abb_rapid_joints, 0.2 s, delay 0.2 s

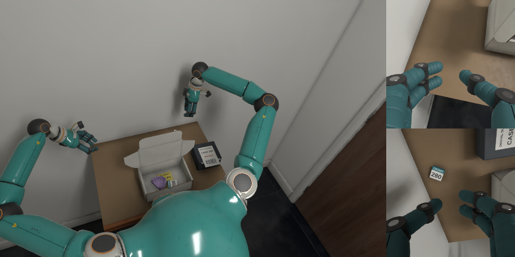R joints 126 82 -96 91 118 -85 -128, 517 -296 230, 6 14 -99, -95 32 -1, 22, tips 0 -20 145, 12 19 147, -12 19 146. L joints 86 65 -48 86 -62 78 -141, 549 144 183, 0 -64 -76, -100 0 0, 22, tips 0 20 145, 12 -19 146, -12 -19 147. Torso joints 443. Base. Camera -195 189 1067, 54 -40 -74, -51 -86 10
T_ROB_R: MoveAbsJ [126.5,81.6,-96.1,90.6,117.6,-85.4,-127.8], vmax, fine, tool0;
T_ROB_R: g_MoveTo 22.1;
T_ROB_R: Set_thumb [0.0,-20.2,145.4];
T_ROB_R: Set_index [11.5,19.1,146.6];
T_ROB_R: Set_middle [-11.5,19.0,146.4];
T_ROB_L: MoveAbsJ [85.9,65.2,-48.4,85.5,-62.3,78.0,-140.9], vmax, fine, tool0;
T_ROB_L: g_MoveTo 22.2;
T_ROB_L: Set_thumb [0.0,20.5,145.4];
T_ROB_L: Set_index [11.5,-18.7,146.4];
T_ROB_L: Set_middle [-11.5,-19.0,146.8];
Set_torso [443.1];
Set_base [0.0,0.0,0.0];

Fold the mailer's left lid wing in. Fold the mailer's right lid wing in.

T_ROB_R: MoveAbsJ [127.0,82.4,-95.9,92.0,117.5,-85.5,-127.0], vmax, fine, tool0;
T_ROB_R: Set_thumb [0.0,-20.6,145.8];
T_ROB_R: Set_index [11.5,18.5,146.4];
T_ROB_R: Set_middle [-11.5,18.9,146.4];
T_ROB_L: MoveAbsJ [85.6,66.1,-48.1,87.1,-62.2,77.5,-140.3], vmax, fine, tool0;
T_ROB_L: g_MoveTo 21.8;
T_ROB_L: Set_thumb [0.0,20.7,145.2];
T_ROB_L: Set_index [11.5,-18.6,146.4];
T_ROB_L: Set_middle [-11.5,-19.4,146.9];
Set_base [-22.7,5.3,-1.1];
